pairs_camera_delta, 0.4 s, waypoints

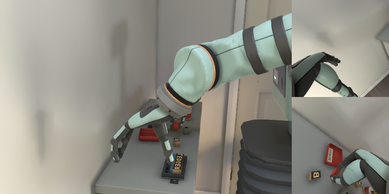R 114 97 1208, 1 95 32, -84 -17 52, 8, tips 13 24 104, 13 51 105, 5 37 56. L -3 112 606, 0 96 29, 98 6 -19, 81, tips 13 10 103, 18 -89 104, 3 -90 105. Base. Camera 513, 0 -96 -28

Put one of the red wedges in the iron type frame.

R: position x=-14 y=+11 z=-69 rotation rx=+3.0 ry=-31.0 rz=-12.4 grip=-8 thumb thumb_x=+2 thumb_y=+15 thumb_z=-4 index index_x=+2 index_y=-12 index_z=-4 middle middle_x=+0 middle_y=+0 middle_z=-3 | L: position x=+0 y=+0 z=+0 rotation rx=+0.0 ry=+0.0 rz=+0.1 | base forward=+0 left=+0 turn_left=+0.0
